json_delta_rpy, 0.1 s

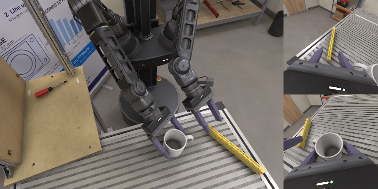R 696 -96 949, 64 40 -66, 53 -85 0, 94. L 667 69 970, 69 34 -64, 44 -90 0, 60. Camera 873 -242 1581, -57 11 -82, 27 96 -5

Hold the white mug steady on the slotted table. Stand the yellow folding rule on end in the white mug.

{"left": {"position": {"x": 8.5, "y": 4.7, "z": -7.8}}}
